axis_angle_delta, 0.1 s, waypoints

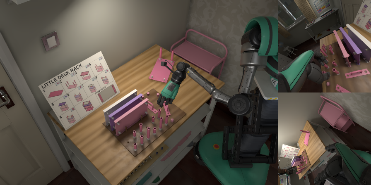R 306 -51 255, -49 86 -13, 64 26 -72, 96, tips 15 -12 123, 21 106 124, 4 106 125, -13 107 122, -28 104 102. L -12 603 165, 6 13 -99, 83 -56 -3, 29, tips 15 -25 124, 24 -69 125, 6 -69 125, -10 -40 66, -22 -39 60. Base. Camera -848 728 1152, 68 0 -74, 0 -100 -1

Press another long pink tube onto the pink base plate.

right position: 0.0 0.0 0.0; rotation: 0.36 -0.93 -0.08 0.5; thumb: 0.0 0.0 0.0
left position: -5.8 0.9 -0.7; rotation: -0.24 0.24 0.94 13.9; gripper: 2.8; thumb: 0.0 0.0 0.0; index: 0.0 0.0 0.0; middle: 0.0 0.0 0.0; ring: 0.0 0.0 0.0; little: 0.1 0.0 -0.1
base: 0.0 0.0 0.0
